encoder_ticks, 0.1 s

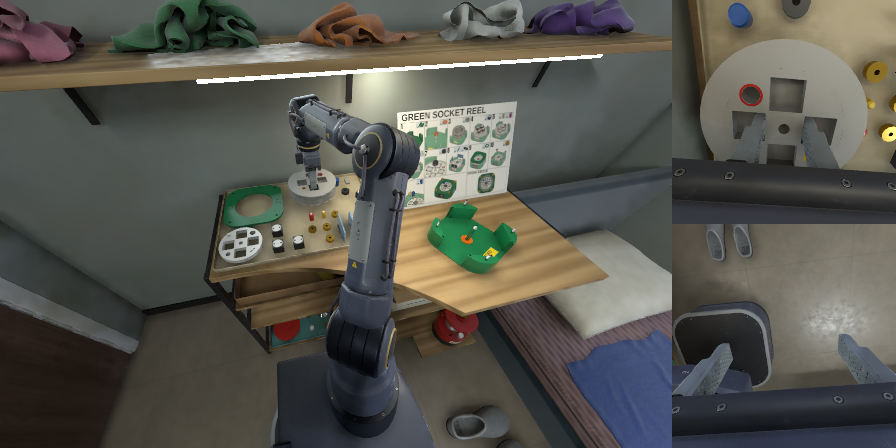R joints -12 -5 -24 109 -23 72 -5, 328 -347 842, 0 0 -100, 0 -100 0, 110. L joints 53 23 -66 64 28 86 -108, 32 699 858, 0 0 -100, 3 -100 0, 37. Torso joints 295. Base. Head 78 47. Camera -14 80 1309, 14 67 -73, 98 -20 0
1907,1993,1775,3293,1790,2870,1991,110,2646,2308,1297,2780,2372,3028,815,37,295,0,0,2048,2941,2583

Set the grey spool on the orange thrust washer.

1907,1993,1775,3293,1790,2870,1990,110,2472,2225,1246,2844,2271,3013,924,0,296,0,0,2048,2940,2583
